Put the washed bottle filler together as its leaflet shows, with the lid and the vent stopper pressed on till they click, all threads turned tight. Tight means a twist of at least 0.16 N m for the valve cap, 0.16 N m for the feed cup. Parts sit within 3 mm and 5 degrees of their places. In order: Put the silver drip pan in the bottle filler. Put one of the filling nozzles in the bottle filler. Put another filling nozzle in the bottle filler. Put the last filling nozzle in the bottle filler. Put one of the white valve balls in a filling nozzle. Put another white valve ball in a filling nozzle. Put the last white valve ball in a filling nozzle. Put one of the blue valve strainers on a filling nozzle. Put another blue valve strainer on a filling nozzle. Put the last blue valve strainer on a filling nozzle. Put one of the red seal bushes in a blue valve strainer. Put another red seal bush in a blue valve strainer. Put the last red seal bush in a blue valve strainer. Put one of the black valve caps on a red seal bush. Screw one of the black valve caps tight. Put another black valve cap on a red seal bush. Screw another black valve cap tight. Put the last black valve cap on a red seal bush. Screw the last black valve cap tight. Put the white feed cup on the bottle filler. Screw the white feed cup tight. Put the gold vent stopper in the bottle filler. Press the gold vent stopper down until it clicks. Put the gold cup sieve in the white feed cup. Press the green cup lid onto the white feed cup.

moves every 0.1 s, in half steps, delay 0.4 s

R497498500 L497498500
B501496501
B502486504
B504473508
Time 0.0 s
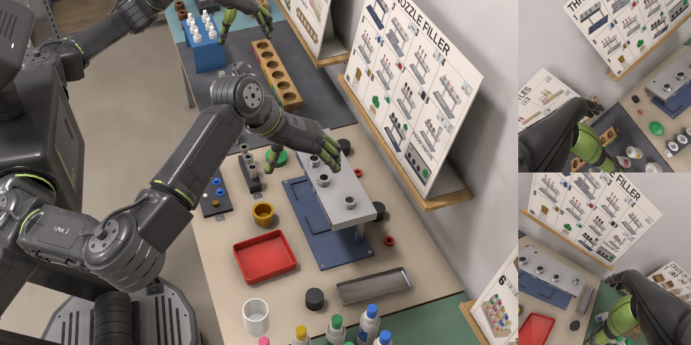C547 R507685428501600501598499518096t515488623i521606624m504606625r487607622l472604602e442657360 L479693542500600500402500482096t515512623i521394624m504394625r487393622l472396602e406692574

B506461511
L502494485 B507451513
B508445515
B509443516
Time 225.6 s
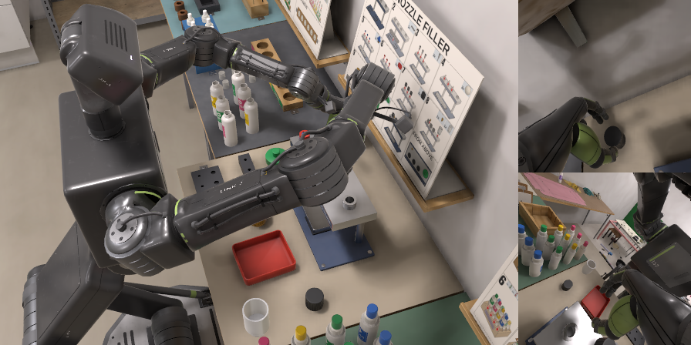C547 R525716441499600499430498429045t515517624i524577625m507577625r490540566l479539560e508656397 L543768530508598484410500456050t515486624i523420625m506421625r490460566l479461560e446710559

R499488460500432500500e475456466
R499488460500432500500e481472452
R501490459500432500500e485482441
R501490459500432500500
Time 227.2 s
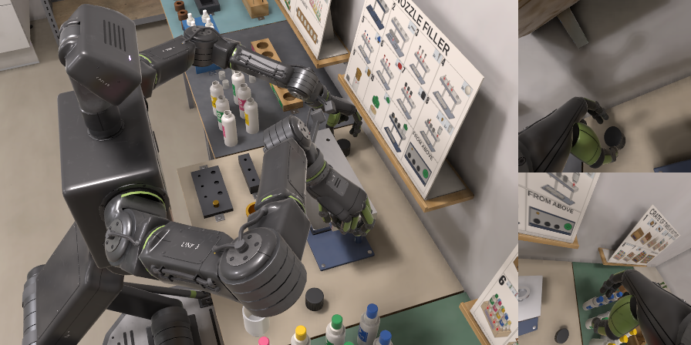C547 R527708408501600501595500470045t515517624i524577625m507577625r490540566l479539560e486653337 L543768530508598484410500456050t515486624i523420625m506421625r490460566l479461560e446710559

R499490463500434500500
R500492467500440500500
R499494474500452500500
R498494486500472500500
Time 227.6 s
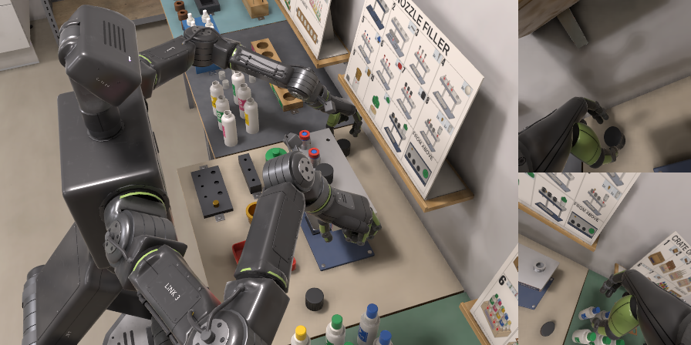C547 R527706400500600500598500521045t515517624i524577625m507577625r490540566l479539560e475670321 L543767530508598484410500456050t515486624i523420625m506421625r490460566l479461560e446710559

R497496494500490500500
R497498500
hold
hold
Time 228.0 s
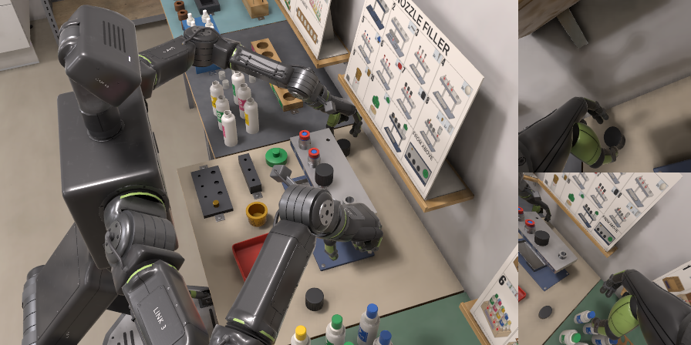C547 R527705393500600501582500558045t515517624i524577625m507577625r490540566l479539560e469678316 L543767529508598484410500456050t515486624i523420625m506421625r490460566l479461560e447710559

hold
L497498503
R496500501
hold
R497498503 L499498501
hold
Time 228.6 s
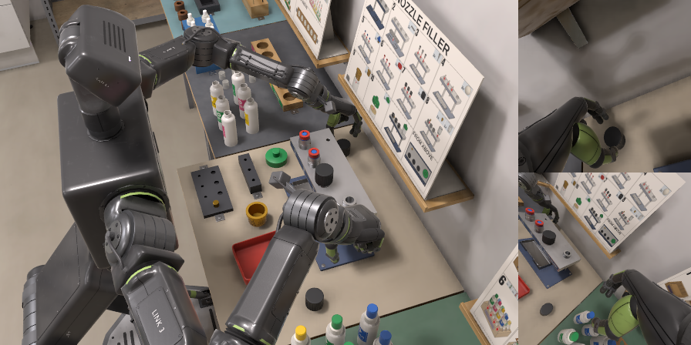C547 R527705393500600500581500558045t515517624i524577625m507577625r490540566l479539560e469679316 L543767530508598484410500456050t515486624i523420625m506421625r490460566l479461560e446710559

hold
L499512499
L499528499t500495500i500505500m500505500
L499538501
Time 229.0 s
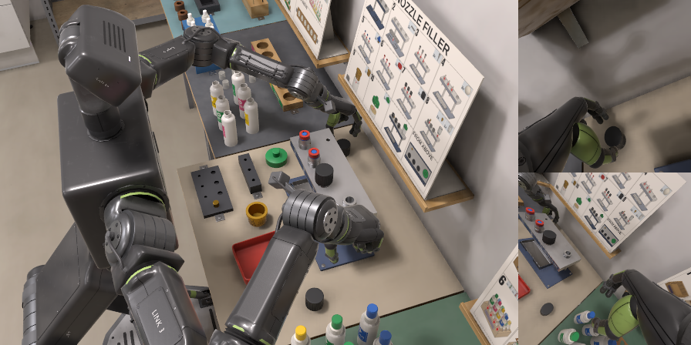C547 R527705393500600500581500558045t515517624i524577625m507577625r490540566l479539560e469679316 L543767530508598484410500456050t515486624i523420625m506421625r490460566l479461560e446710559

L499534501t500495500i500505500m500505500
L497520500t500496500i500505500m500505500
R497498500 Lt500496500i500505500m500505500
Lt500496500i500505500m500505500
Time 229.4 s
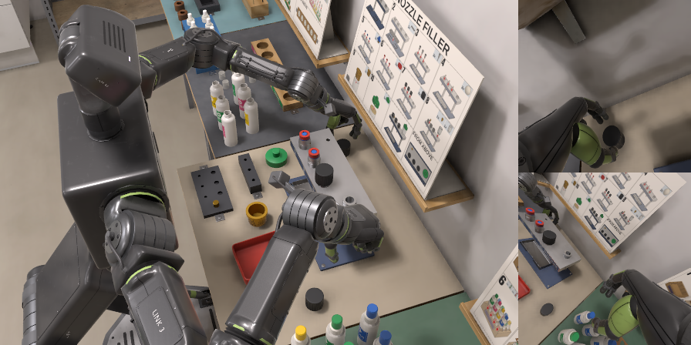C547 R527705393500600500581500558045t515517624i524577625m507577625r490540566l479539560e469679316 L543772530508598484410500456045t515483624i523423626m506423625r490460566l479461560e447712558

Lt500501500i500501500m500505500
Lt500495499i500503499m500502499r500500499l500500499
Lt501485497i499506498m500505498r500500497l500500498
Lt502477495i499510498m500508497l501500497
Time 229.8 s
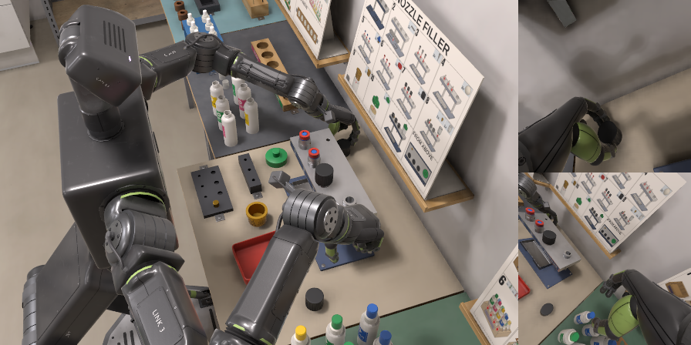C547 R527705393500600500581500558045t515517624i524577625m507577625r490540566l479539560e469679316 L543776530508598484410500456036t515480625i523428626m506429626r490460566l479461560e447714557

Lt502477494i499510498m500509497r500500497
L499496501i499512497m499510496r500500497l501499497
L497482500
L492462497500496500500r500500497l500500498
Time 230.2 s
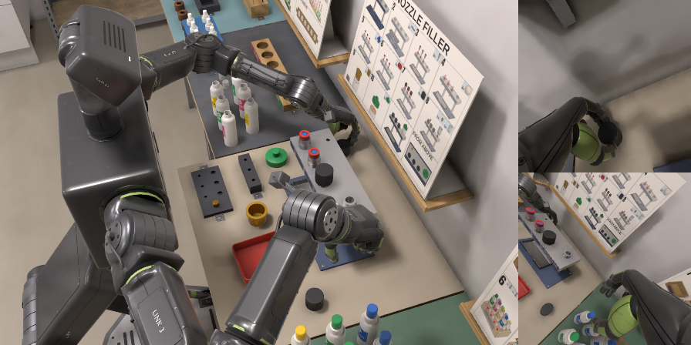C547 R527705393500600500581500558045t515517624i524577625m507577625r490540566l479539560e469679316 L543776530508598484410500456034t515479624i523429625m506431625r490460564l478461558e447714557

L475436490500484497500m500510497r499500497l500500498
L456420483500470497500
L440410475500460497500r500499497l500499498e488470516
L435408472500454497500
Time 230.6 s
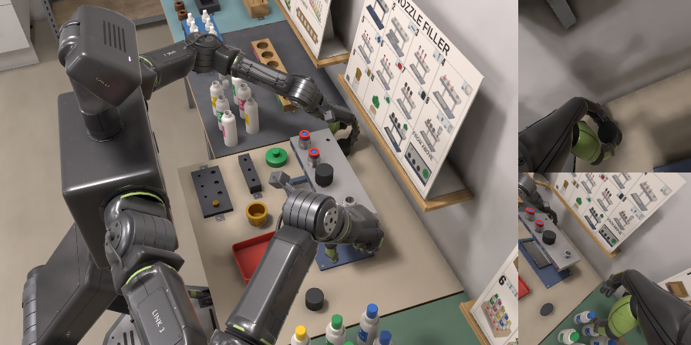C547 R527705393500600500581500558045t515517624i524577625m507577625r490540566l479539560e469679316 L543773530508598484410500456033t515478624i524430625m506431625r491460561l479460555e446712558

L436406474499452499500
L443400476500452500500r499499499l500499499
L452398473500454500500
L459400467500456503500e555452472
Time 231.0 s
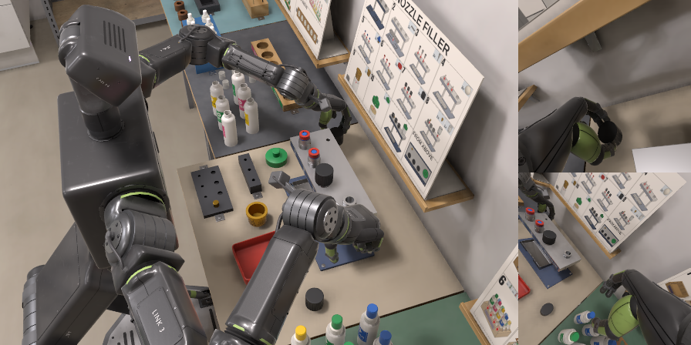C547 R527705393500600500581500558045t515517624i524577625m507577625r490540566l479539560e469679316 L533757526514598487423503436033t515478624i524430625m506431625r490459558l479460553e443707561

L466410453500456503500r500498499e564424467
Re500502500 L472418442500458503500e568386456
L473434428498456504500e563358438
L474444416497452505500e558354418
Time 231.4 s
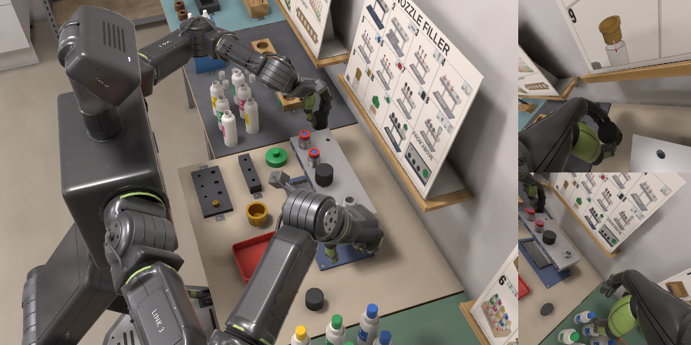C547 R527705393500600500581500558045t515517624i524577625m507577625r490540566l479539560e469679316 L522736520519598492450503414033t515478624i524430625m506431625r490458557l478458552e451700558

L475472424497454505500e549398416
L479498438497462505500e539444430
L486512464497478503500e524478457
hold
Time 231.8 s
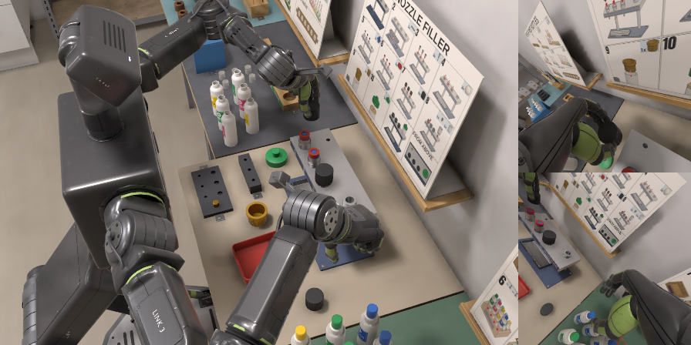C547 R527705393500600500581500558045t515517624i524577625m507577625r490540566l479539560e469679316 L516720507520598497479502402033t515478624i524430625m506431625r490457556l478458551e464674546

hold
hold
L497500497497500500500
L497504494e500490494
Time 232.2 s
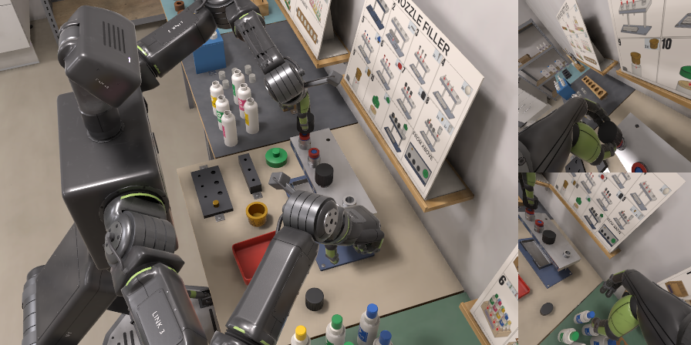C547 R527705393500600501581500558045t515517624i524577625m507577625r490540566l479539560e469679316 L513720495518598500502500400033t515478624i524430625m506431625r490457556l478458551e469666536

L497510497497500500500e497486497
L497512500e499490496
L497518503497500500500e499496499
L496524504496500498500e497498503
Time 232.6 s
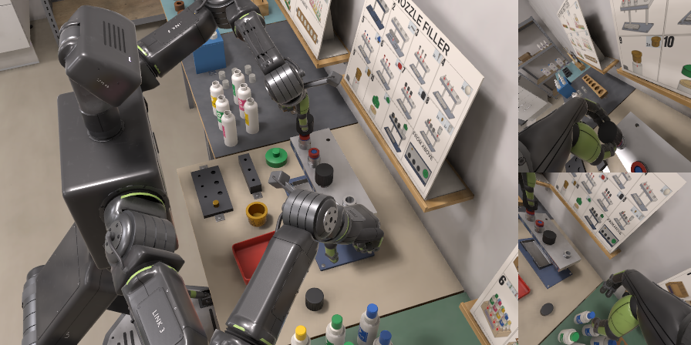C547 R527705393500600500581500558045t515517624i524577625m507577625r490540566l479539560e469679316 L512720495518598499502498400033t515478624i524430625m506431625r490457556l478458551e469665536

L494522505493500495500e492498509
L494518505492500494500e491496511
L496510504e494492505
L497506503e497488497
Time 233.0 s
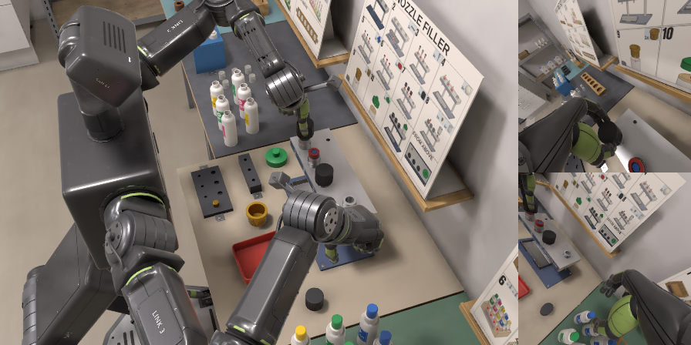C547 R527705393500600500581500558045t515517624i524577625m507577625r490540566l479539560e469679316 L512725495518598497502496400033t515478624i524430625m506431625r490457556l478458551e468664536

L500502500e501486489
L502500496501500501500e504484483
L500500497505500503500e507482478
L499500499507500505500e508488479
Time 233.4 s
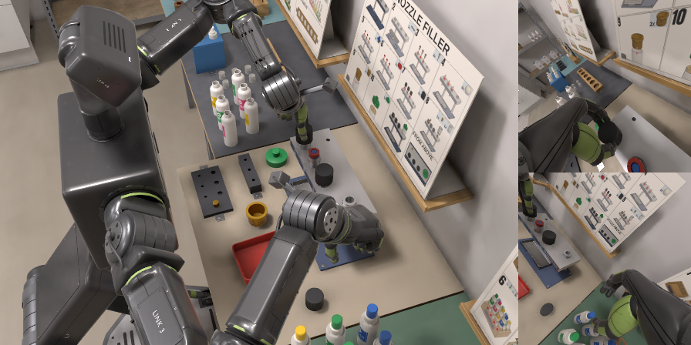C547 R527705393500600500581500558045t515517624i524577625m507577625r490540566l479539560e469679316 L512728495521598493502493400033t515478624i524430625m506431625r490457556l478458551e467662537

L497502500505500503500e505488482
Le502486485
L497500503501500501500
hold
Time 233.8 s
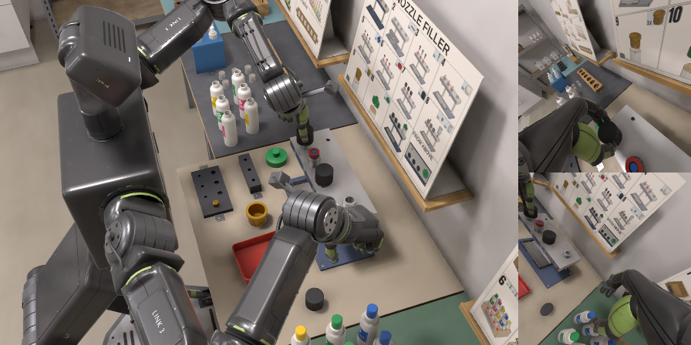C547 R527705393500600501581500558045t515517624i524577625m507577625r490540566l479539560e469679316 L513728495519598497502496400033t515478624i524430625m506431625r490457556l478458551e468659533

hold
L498500504499544499500
L498500504499588499500
L498498504497606500500e439500573
